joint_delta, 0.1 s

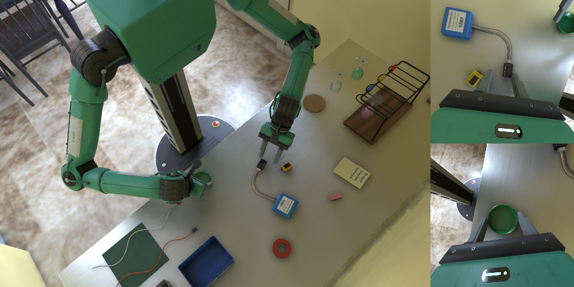R joints 11 41 -25 116 -106 92 -67, 414 -198 22, -18 50 -85, 95 31 -2, 69. L joints 39 33 -58 109 -122 71 -14, 524 39 44, 14 -49 -86, -96 -28 1, 45. Torso joints 768. Camera 865 -349 1107, -43 23 -87, 64 76 -11

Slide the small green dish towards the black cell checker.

R539463469475481506518496
